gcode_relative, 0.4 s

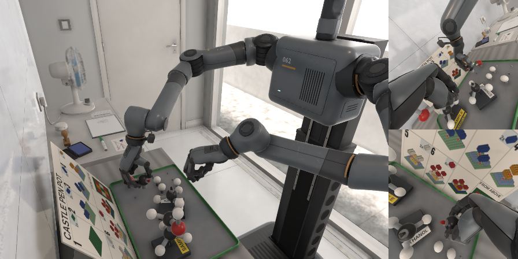R 644 -152 912, -43 11 -90, 90 0 -43, 32, tips 16 21 123, 26 69 125, 6 70 125, -14 43 56. L 528 10 997, 20 -15 -97, -83 50 -25, 0, tips 16 -40 122, 24 -51 125, 6 -50 124, -13 -42 61. Base. Camera 838 536 1481, -44 -76 -47, -87 49 2

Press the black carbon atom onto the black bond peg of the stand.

T1 G91 G1 X-26.0 Y35.2 Z25.2 A0.4 B0.0 C15.9 S17.2
T2 M100 (thumb) 0.9 -1.1 0.6
T2 M100 (index) 0.0 0.9 -1.0
